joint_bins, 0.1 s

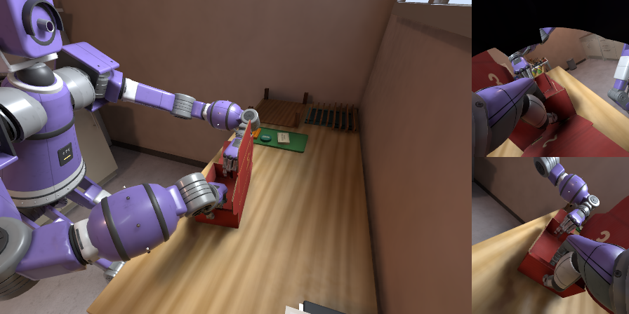R joints 98 36 -78 83 104 -60 -52, 536 -55 874, 1 5 -100, 3 100 6, 6, tips 15 33 123, 15 65 124, 6 43 69, -10 41 61. L joints 84 31 -48 53 110 -93 -85, 531 145 854, -18 -29 -94, 16 93 -32, 0, tips 17 -42 123, 16 -53 125, 6 -45 62, -10 -43 56. Torso joints 404. Base. Camera 691 -450 1372, -16 79 -59, 98 19 -2

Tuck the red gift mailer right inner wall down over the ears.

121 131 135 127 137 130 117 0 128 129 128 128 126 128 128 128 128 128 128 128 128 128 128 128 128 128 128 0 128 128 128 128 128 128 128 128 128 128 128 128 128 128 128 128
